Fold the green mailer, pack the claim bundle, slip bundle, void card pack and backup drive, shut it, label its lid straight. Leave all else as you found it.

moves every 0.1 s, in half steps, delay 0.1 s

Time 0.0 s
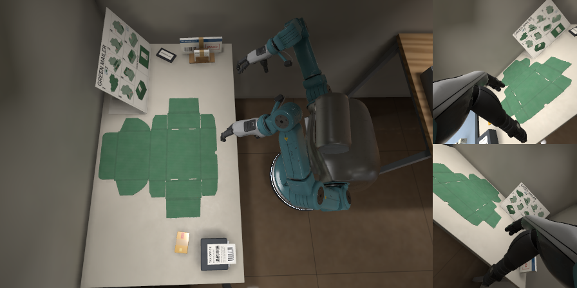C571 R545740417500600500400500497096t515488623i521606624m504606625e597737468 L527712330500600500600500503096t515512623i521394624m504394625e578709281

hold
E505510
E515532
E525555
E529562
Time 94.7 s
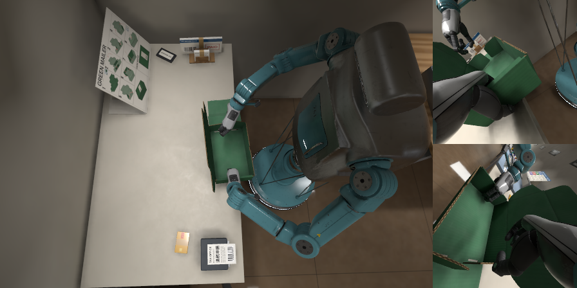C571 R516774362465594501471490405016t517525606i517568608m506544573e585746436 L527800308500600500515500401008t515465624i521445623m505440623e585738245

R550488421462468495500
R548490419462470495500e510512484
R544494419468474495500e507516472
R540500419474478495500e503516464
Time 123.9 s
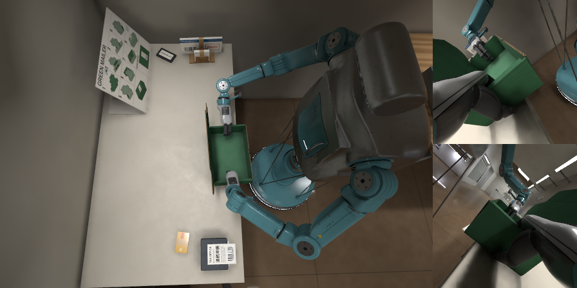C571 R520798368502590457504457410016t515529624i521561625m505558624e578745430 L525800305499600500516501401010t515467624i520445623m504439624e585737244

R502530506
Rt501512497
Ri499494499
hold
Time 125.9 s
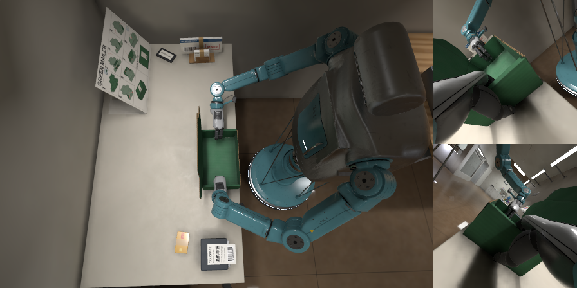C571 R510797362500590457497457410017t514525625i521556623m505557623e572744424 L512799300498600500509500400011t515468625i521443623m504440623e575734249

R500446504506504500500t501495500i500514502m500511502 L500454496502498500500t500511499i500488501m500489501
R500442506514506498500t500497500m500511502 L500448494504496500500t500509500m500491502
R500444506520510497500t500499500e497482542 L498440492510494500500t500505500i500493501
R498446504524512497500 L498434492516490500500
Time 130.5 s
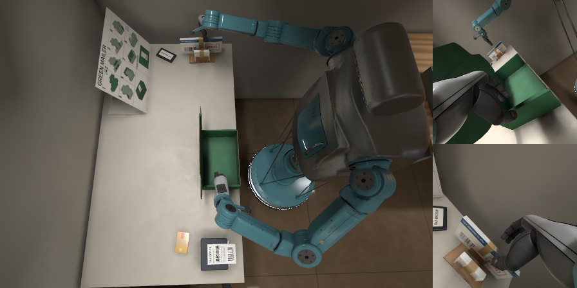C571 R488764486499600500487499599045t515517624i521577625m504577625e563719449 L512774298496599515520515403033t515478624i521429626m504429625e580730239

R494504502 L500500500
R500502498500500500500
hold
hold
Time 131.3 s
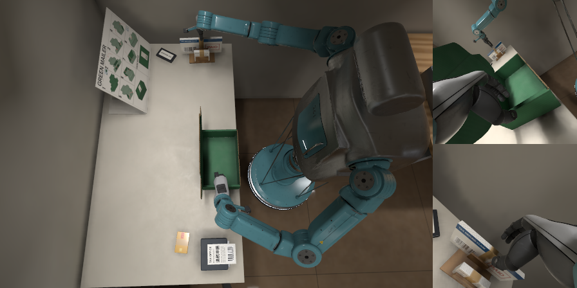C571 R486769487499600501491499600038t515521624i521575625m504574625e561719447 L512774298496599515520515403033t515478624i521429626m504429625e580730239

R500558498t500505500i500496500m500496500
R500554498t500504500i500496500m500496500
R500534500t500504500i500496500m500496500
Rt500504500i500496500m500496500
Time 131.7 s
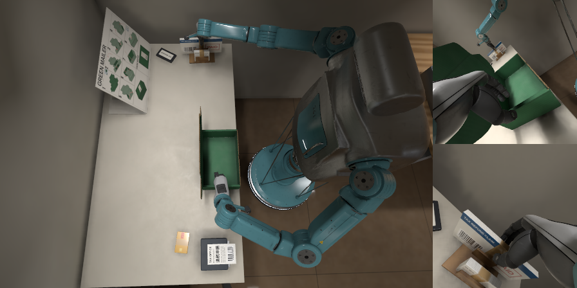C571 R486778487499600501491499600029t515525624i521570625m505569625e560721444 L512774298496599515520515403033t515478624i521429626m504429625e580730239

Rt500504500i500496500m500496500
Rt500504500i500496500m500496500
Rt500504500i500496500m500496500
Rt500504500i500496500m500496500
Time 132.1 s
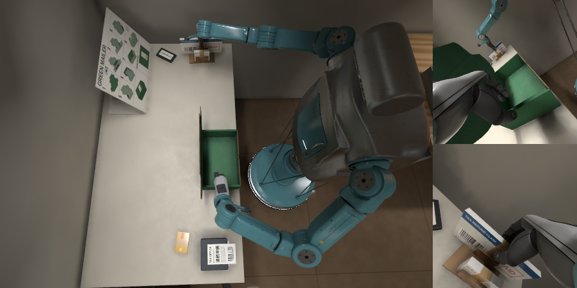C571 R486778487499600501491499600019t515531624i521565625m505564625e560721444 L512774298496599515520515403033t515478624i521429626m504429625e580730239

Rt500504500i500496500m500496500
Rt500504500i500496500m500496500
Rt500504500i500496500m500495500
Rt500504500i500496500m500495500
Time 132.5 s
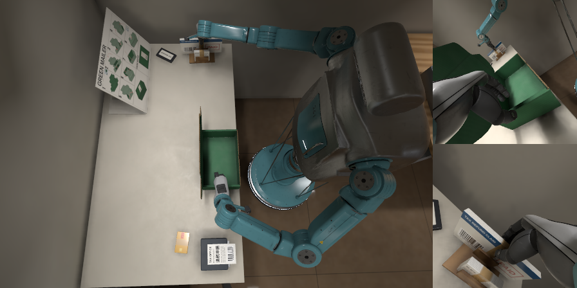C571 R486778487499600501491499600011t515534625i521561625m505560625e560721444 L512774298496599515520515403033t515478624i521429626m504429625e580730239

Rt500500499i500496500m500501500
Rt500504499i500499500m500499499
R500498500t501513496i500494498m500496498 L500498498
R500480500t502522492i500489495m500492497 L506492482
R500454500t502524490i499486494m500491496 L513484464
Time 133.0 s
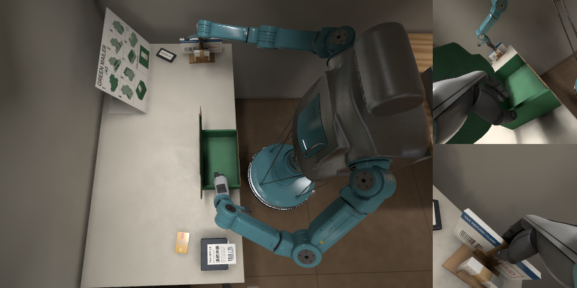C571 R486776487499600501491499600008t515536624i521559625m504559625e560721445 L512774296496599515520515403033t515478624i521429626m504429625e581729238

R500424498t502523491i499486494 L513486470
R502406498500498500500
R504408488502486502500
R507420472504470504500e539502539
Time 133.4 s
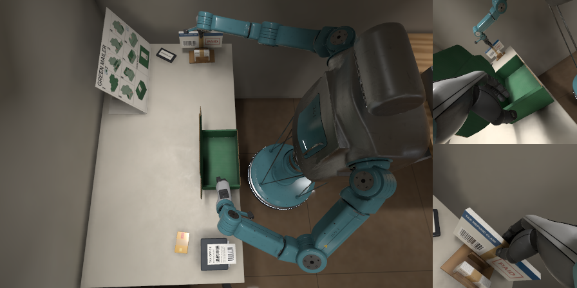C571 R486761487499600501490499599007t515536624i521559625m504559625e563719450 L514772292496599515520516403033t515478624i521429626m504429625e583728235

R511446458504460504500e549510541
R515466454504456504500
R513482452504454504500
R513486452504454506500
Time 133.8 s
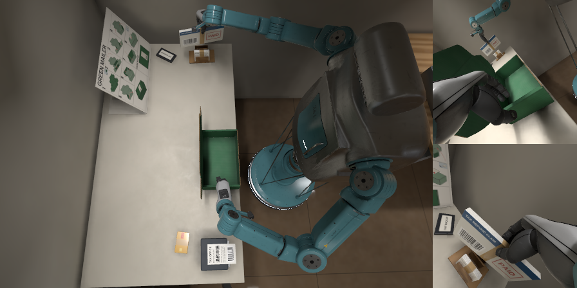C571 R489750477494600504457493590007t515536624i521559625m504559625e574722458 L513772293496599515520516403033t515478624i521429626m504429625e583728235

R513488452504454506500
R513486454504454506500
R513486454504454506500
R513488454506454506500
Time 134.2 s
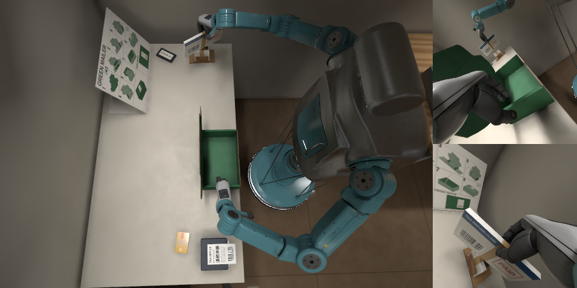C571 R492747467487599505430487570007t515536624i521559625m504559625e584722464 L513772293496599515520516403033t515478624i521429626m504429625e583728235

R513488454506454506500
R513486454504454504500
R513486454504454504500
R513486454504454506500e533474525
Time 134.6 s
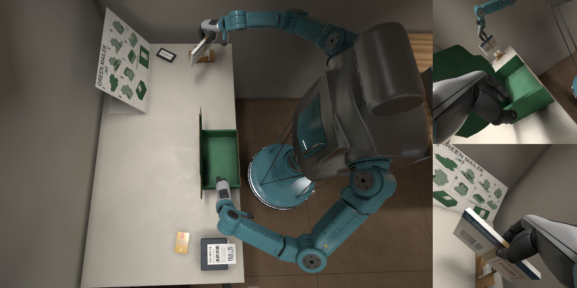C571 R494745458483598504413482546007t515536624i521559625m504559625e592720469 L513772293496599515520516403033t515478624i521429626m504429625e583728235

R513486456504454506500e531472525
R513486456504454506500e525472521
R511488456504456506500e522472519
R511486458504458506500
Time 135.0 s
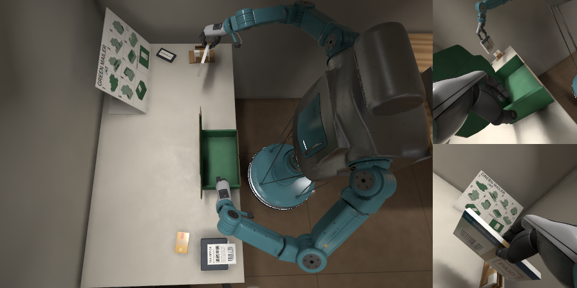C571 R497741447476597501403476509007t515536624i521559625m504559625e598714473 L513772293496599515520516403033t515478624i521429626m504429625e583728235

R509490472502472504500
hold
R500500498500498500500
hold
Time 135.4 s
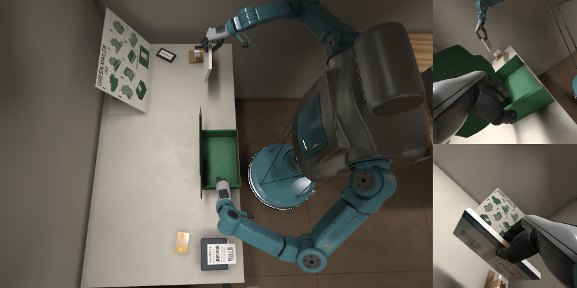C571 R498740443475597499403475496007t515536624i521559625m504559625e599711475 L513772293496599515520515403033t515478624i521429626m504429625e583728236

hold
R500498502 B496507500
B489519501
B481532501
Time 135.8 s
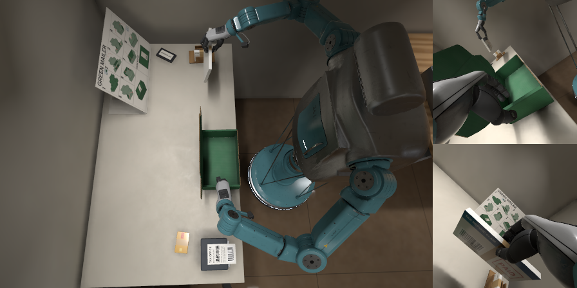C571 R499741441475597498403475496007t515536624i521559625m504559625e601711471 L515772290497599515520515403033t515478624i521429626m504429625e585728232

L504500492502500500500 B475541502
B473544502
B475541502
B480534502
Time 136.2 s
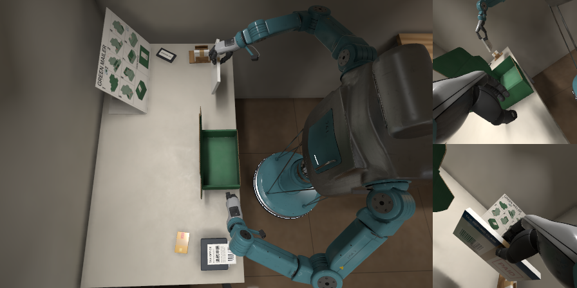C571 R511740420475597499403475496007t515536624i521559625m504559625e612711453 L528772270496599516520516403033t515478624i521429626m504429625e597728213

B487522501
B495509500
hold
hold
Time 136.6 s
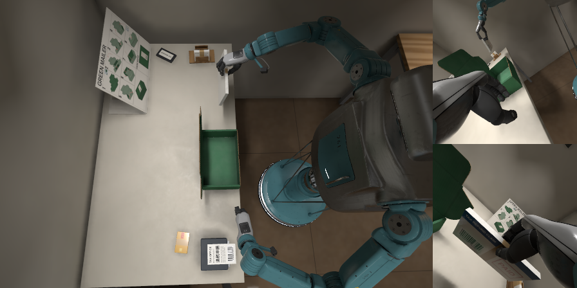C571 R515740414475597499403475495007t515536624i521559625m504559625e616711447 L532772263496599516521516404033t515478624i521429626m504429625e601728207

hold
hold
hold
hold
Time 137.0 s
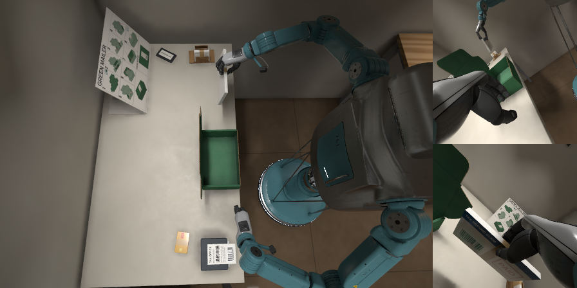C571 R515740415475597499403475495007t515536624i521559625m504559625e616711447 L532772264496599516521516403033t515478624i521429626m504429625e601728208

hold
hold
Re498502502 L500498500e498504496
R500498500e498506504 L500498500e498510494
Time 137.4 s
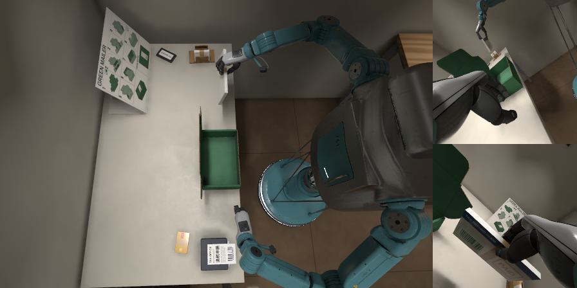C571 R515740415475597499403475495007t515536624i521559625m504559625e616711447 L532772264496599515521516403033t515478624i521429626m504429625e601728207

R500496500e496508504 Le498514492
Re496510506 Le496516492
Re494512506 Le496520490
Re494514508 L500498500e494522490
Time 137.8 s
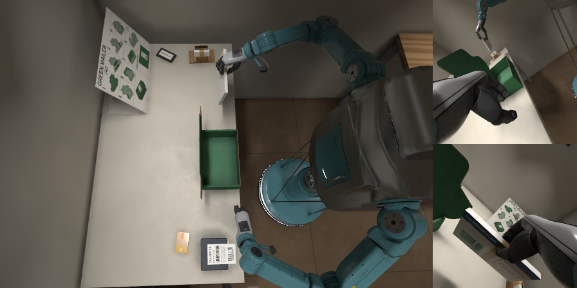C571 R515740415475597499403475495007t515536624i521559625m504559625e615714448 L532772264496599515521516403033t515478624i521429626m504429625e600732206

Re494514508 Le492524488
Re492516508 Le492526488
Re492518508 Le492528488
Re492518506 Le490528490
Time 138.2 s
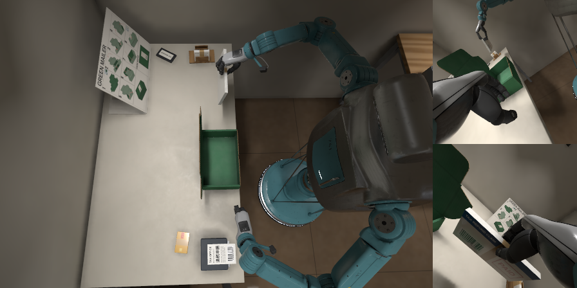C571 R515740415475597499403475496007t515536624i521559625m504559625e613717450 L532772264496599515521516403033t515478624i521429626m504429625e599737203

Re492518506 Le490528490
Re492518506 Le488528490
Re490518506 Le488528490
Rt501521491m500491496e490518506 Le488528490
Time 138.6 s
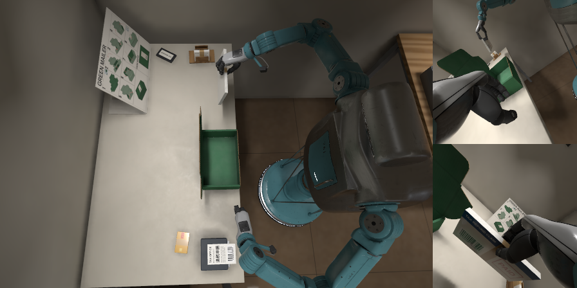C571 R515740415475597499403475495007t515536624i521559625m504559625e611721451 L532772264496599515521516403033t515478624i521429626m504429625e596743201

Re490518504 L500500500e486528492
Re490520504 Le486528492
R500500500e492516504 Le488524494
Re492514502 Le490520494
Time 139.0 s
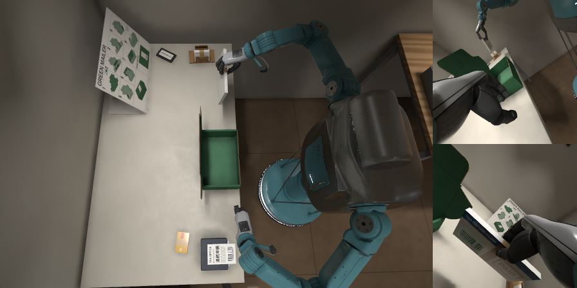C571 R515740415475597499403475495007t515536624i521559625m504559625e609725452 L532772264496599515521516403033t515478624i521429626m504429625e594749199

Re494512502 L500500500e490516496
Re496510502 Le492514498
R500502500 L500502500
Re498504500 Le498506498
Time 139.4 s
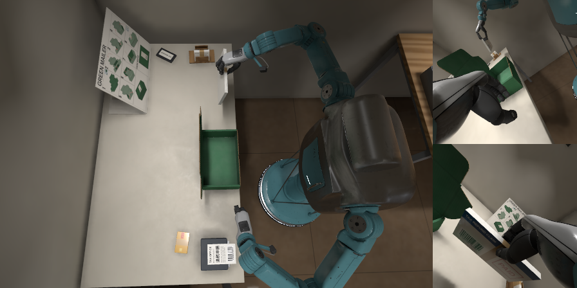C571 R515740415475597499403475495007t515536624i521559625m504559625e608727452 L531772264496599515521516403033t515478624i521429626m504429625e592752198

hold
hold
hold
hold
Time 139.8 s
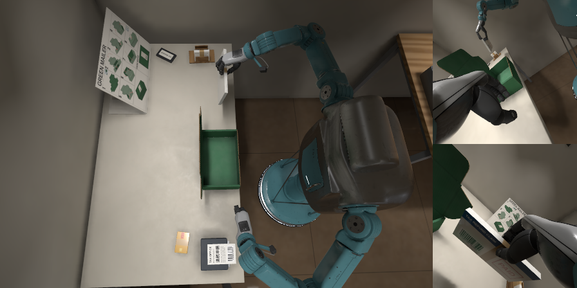C571 R515740415475597499403475495007t515536624i521559625m504559625e608727452 L532772264496599515521516403033t515478624i521429626m504429625e592752198

hold
R489474484498480506500
R477448469496460512500
R471436459493454516500
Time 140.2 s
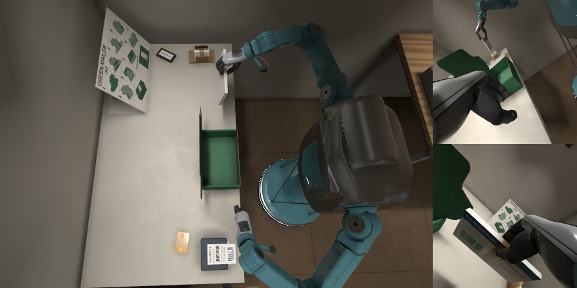C571 R512735411471596493406471482007t515536624i521559625m504559625e605729451 L532772264496599515521516403033t515478624i521429626m504429625e592752198

R472440453493454516500
R474446437496456514500
R479458419496462512500
R489488404498480508500
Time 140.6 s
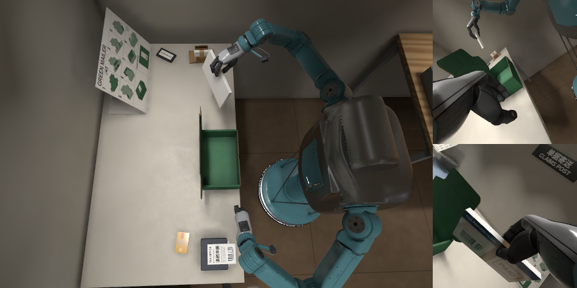C571 R507724400467592481418462458007t515536624i521559625m504559625e589735445 L532772264496599515521516403033t515478624i521429626m504429625e592752198

R500516396500500502500
R510536396502514496500
R516548398502522492500
R515552400502524492500
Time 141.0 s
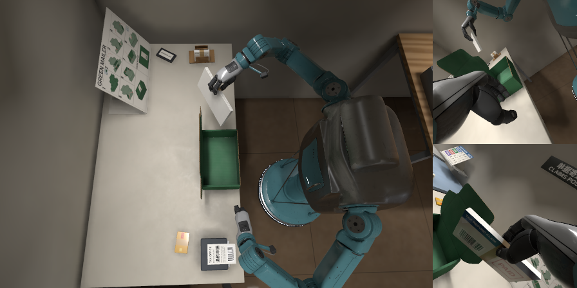C571 R507729378467593482417462459007t515536624i521559625m504559625e579739438 L532772264496599515521516403033t515478624i521429626m504429625e592752198

R515550400502524492500
R515550400502526492500
R515550400502526492500
R515550400502524492500
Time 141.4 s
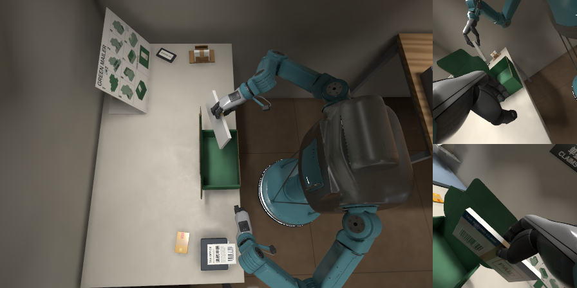C571 R511742354471595491408469477007t515536624i521559625m504559625e565745422 L532772264496599515521516403033t515478624i521429626m504429625e592752198

R517550401504524492500
R517550401504526492500
R515546408502524492500
R510528442502514496500
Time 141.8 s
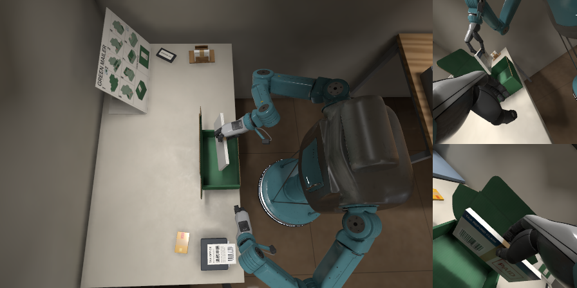C571 R515751336475597498404475492007t515536624i521559625m504559625e554749399 L532772264496599515521516403033t515478624i521429626m504429625e592752198

hold
R500500500
hold
hold
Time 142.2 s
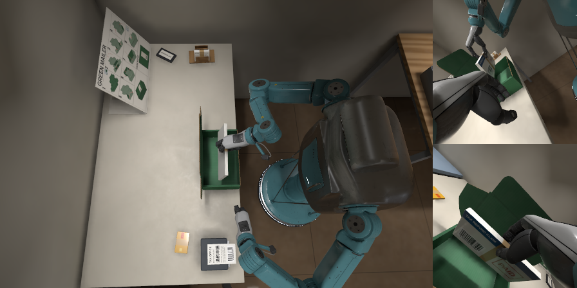C571 R515754331476597499403476495007t515536624i521559625m504559625e554749396 L532772264496599515521516403033t515478624i521429626m504429625e592752198

hold
R496528500500500514500
R490554500499500530500
R490564502499500536500t501521492i500485494m501490495
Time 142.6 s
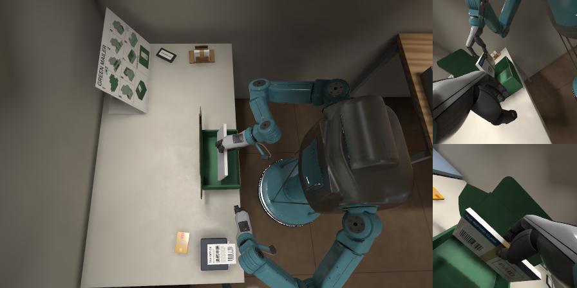C571 R514758331469595499405469495007t515536624i521559625m504559625e557753399 L532772264496599516521516403033t515478624i521429626m504429625e592752198

R492564500499500536500
R492566498499500534500e535538529
R494568500497498534500e537536525
R496568502499498534500e537536519
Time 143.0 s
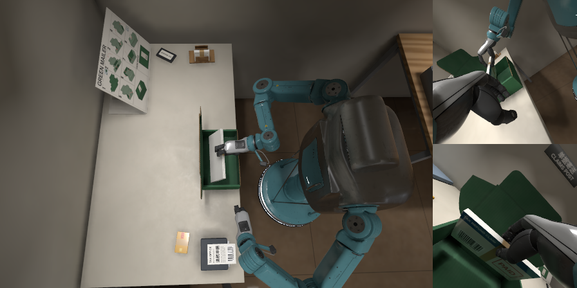C571 R511771331446584499416446496007t515536624i522558625m504558625e564762405 L532772264496599516521516403033t515478624i521429626m504429625e592752198

R498564500499500530500e534534511
R498550500499500522500e524524503
R498534500500500514500
R498516500
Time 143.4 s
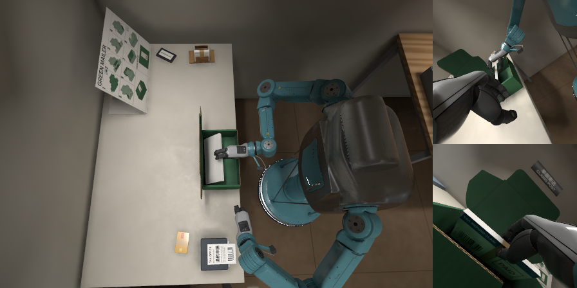C571 R510783331431572498428431496007t515536624i522558625m504558625e570768406 L532772264496599515521516403033t515478624i521429626m504429625e592752198

hold
hold
R504500502500500496500t501517494i498489496m501493497
R508502504500500492500t500506499i499496499m500498499
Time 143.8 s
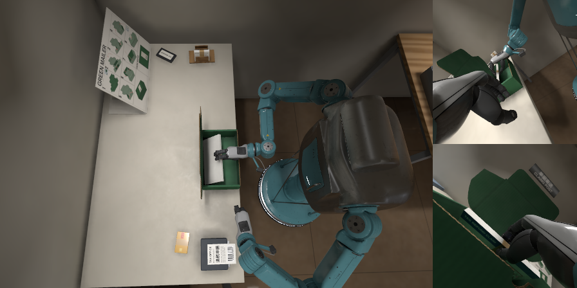C571 R510785331430572498428430496007t515536624i522558625m504558625e570768406 L532772264496599515521516403033t515478624i521429626m504429625e592752198

R508504504501500484500t500499500i500501500m500501500
R506506502501500476500t500499500
R506506502501500472500t500499499i501502500m500502500
R508508500501500472500t500499499i501503500m500503500
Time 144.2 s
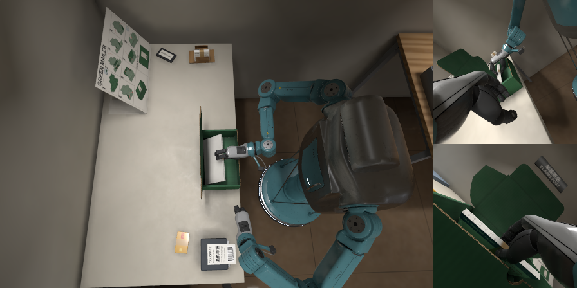C571 R512786331440580498420440496012t515532625i522559625m504559625e569767407 L532772264496599515521516403033t515478624i521429626m504429625e592752198

R506510500501500472500t500496499i500507500m500506500
R506512500501500472500t500489499i500512500m500511500e486488496
R504512500501500472500t501482499i499516500m500515500
R502514500501500472500t501479499i499514500m500514500
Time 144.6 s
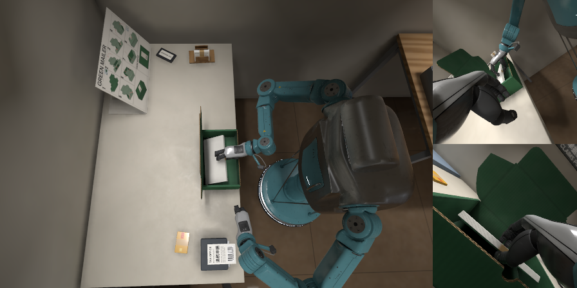C571 R514789332460592498408460495035t515521624i522572625m504571625e567765406 L532772264496599515521516403033t515478624i521429626m504429625e592752198

R502516500501500470500t501483499m500509500
R502516500501500470500
R500514500501500470500t499500500
R502504500501500472500t499507501
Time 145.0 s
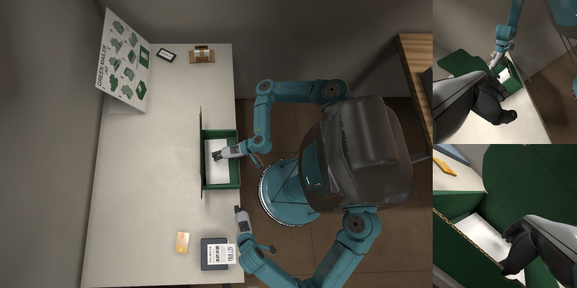C571 R515793332482598499402482495059t516505623i521580625m504580625e565764404 L532772264496599515521516403033t515478624i521429626m504429625e592752198

R504466500501500482500e478476491
R504424500t500505501e472464493
R504406500e470460489
R504412500e472462487
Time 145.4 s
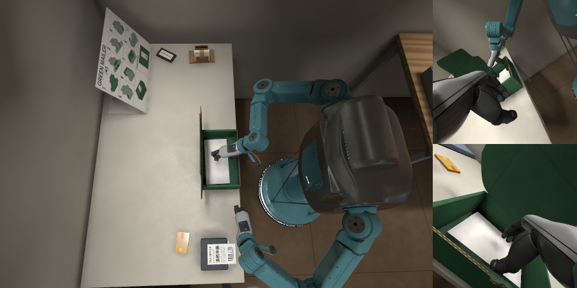C571 R517780332489599499401489495052t515512624i521580625m504580625e560757402 L532772264496599515521516403033t515478624i521429626m504429625e592752198

R504444500t500501500
hold
R500498500
hold
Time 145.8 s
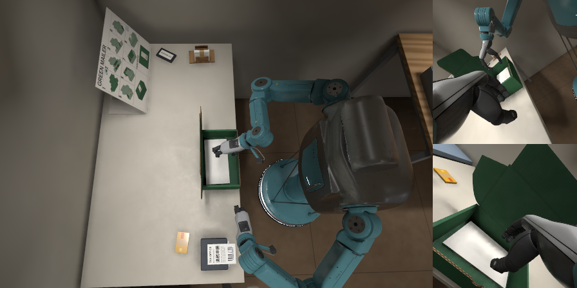C571 R517773332489599499401489495052t515513624i521580625m504580625e558754401 L532772264496599515521516403033t515478624i521429626m504429625e592752198

hold
hold
R490500548498514500500t500501500
R481502593494528502500t500507500i500496500m500498500
R478502613492532504500t500502500i500498500
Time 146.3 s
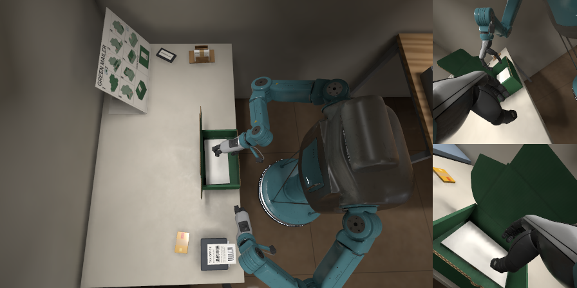C571 R516773338489599499401489502051t515514624i521580625m504580625e561755407 L532772264496599516521516403033t515478624i521429626m504429625e592752198

R478500611492532504500t500505500i500497500m500498500
R478500609492534504500t501512498i500492499m500495499e542490571
R478502609492534504500t500501500i500499500m500499500e544486568
R478502611492534504500t500496501e546486562
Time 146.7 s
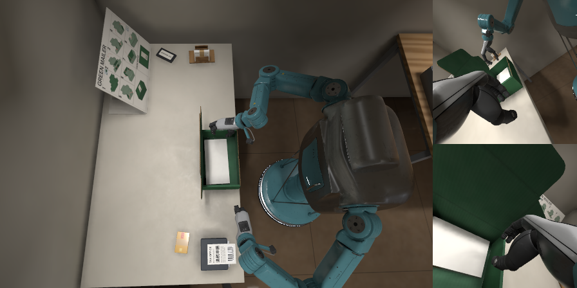C571 R511773362486599495405487527036t516523624i521573624m504576625e570753423 L532772264496599516521516403033t515478624i521429626m504429625e592752198

R478500611494534504500t499493501i500504501e546486556
R478500611494534504500e544484550
R478500609492534504500e543482544
R478500609492534504500e539482539
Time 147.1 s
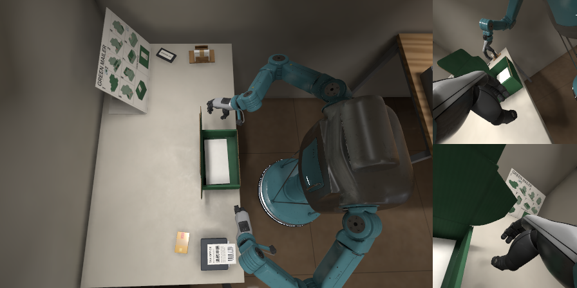C571 R506773386482598494415487551045t515517625i521577625m504577625e580750434 L532772264496599516521516403033t515478624i521429626m504429625e592752198

R478500611494534504500e535482533
R478502611494532504500e531482529
R478500609492532506500e529482525
R478500609492534506500e521484519
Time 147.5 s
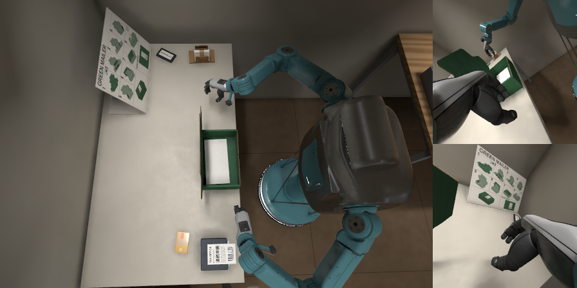C571 R500773413477597493432489573045t515517624i521577625m504577625e587746440 L532772264496599516521516403033t515478624i521429626m504429625e592752198

R478500609494534504500
R478502609494534504500
R478500611494534504500
R478500609492534504500
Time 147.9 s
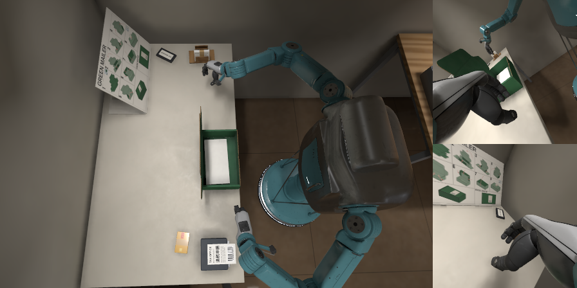C571 R495773437473596493453493588045t515517624i521577625m504577625e589744442 L532772264496599516521516403033t515478624i521429626m504429625e592752198

R478500609492532506500
R478500609494532506500
R478500609494534504500e469490485
R476500607494534504500e457486478
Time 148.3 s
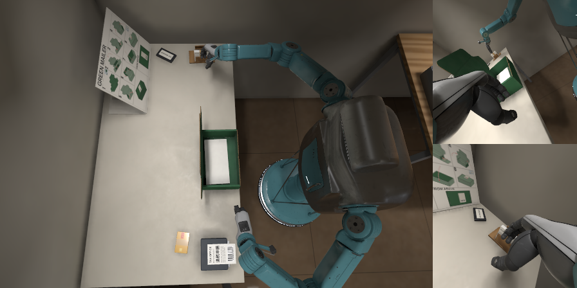C571 R491773461468595494476498597045t515517624i521577625m504577625e584743440 L532772264496599515521516403033t515478624i521429626m504429625e592752198

R478500601494532504500
R486500562498520502500
R493498520
hold
